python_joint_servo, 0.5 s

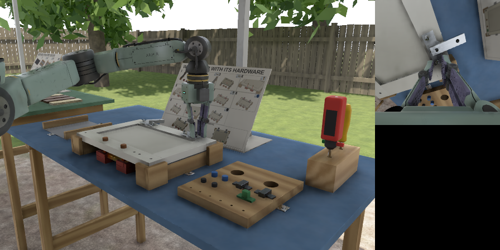R joints -31 100 82 88 -100 -98 53, 763 -133 91, 0 0 -100, 93 -37 0, 18. Torso joints 619. Base. Camera 77 -779 360, 68 68 -26, 71 -71 0
arm.servo_j([-0.540, 1.739, 1.436, 1.538, -1.739, -1.711, 0.926])
arm.gripper.move(0.018)
torso.move(0.619)
base.move(0.000, 0.000, 0.000)

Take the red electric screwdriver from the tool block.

arm.servo_j([-0.521, 1.774, 1.415, 1.498, -1.769, -1.739, 0.981])
arm.gripper.move(0.058)
